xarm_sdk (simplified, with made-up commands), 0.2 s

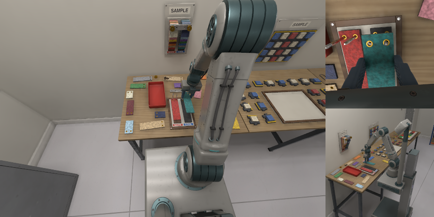R 475 -53 100, 3 8 -100, -2 -100 -8, 47. Base. Head -5 56. Camera -7 144 695, 56 -5 -83, -9 -100 0
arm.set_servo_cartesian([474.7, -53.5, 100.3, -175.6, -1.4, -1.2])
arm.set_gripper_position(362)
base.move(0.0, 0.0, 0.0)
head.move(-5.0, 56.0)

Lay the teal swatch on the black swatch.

arm.set_servo_cartesian([476.6, -54.6, 82.2, -175.6, -1.6, -1.3])
arm.set_gripper_position(285)
